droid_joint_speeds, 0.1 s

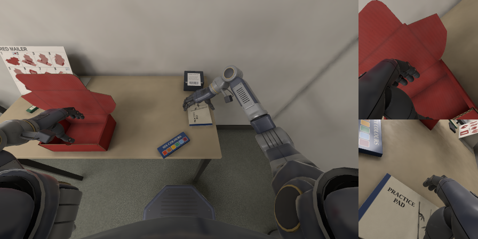R joints 27 56 -51 65 77 -89 -67, 540 -106 786, 0 1 -100, -2 100 1, 96, tips 15 -29 113, 21 122 114, 4 123 114, -12 124 111, -28 118 91. L joints 97 35 -45 126 59 -99 -12, 356 397 902, 17 0 -99, -99 1 -17, 80, tips 15 1 125, 21 -94 125, 4 -95 125, -13 -94 122, -27 -95 107. Torso joints 469. Base. Head 0 55. Camera 105 1 1319, 57 0 -82, 0 -100 0

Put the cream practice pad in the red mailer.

[0.01, -0.11, -0.03, -0.04, -0.06, 0.08, -0.10, 0.00, 0.000, 0.000, 0.000, 0.000, 0.000, 0.000, 0.000, 0.000, 0.000, 0.000, 0.000, 0.000, 0.000, 0.000, 0.000, 0.00, 0.00, 0.00, 0.00, 0.00, 0.00, 0.00, 0.16, 0.000, 0.000, 0.000, 0.000, 0.000, 0.000, 0.000, 0.000, 0.000, 0.000, 0.000, 0.000, 0.000, 0.000, 0.000, -0.001, 0.000, 0.000, 0.00, 0.00, 0.00]
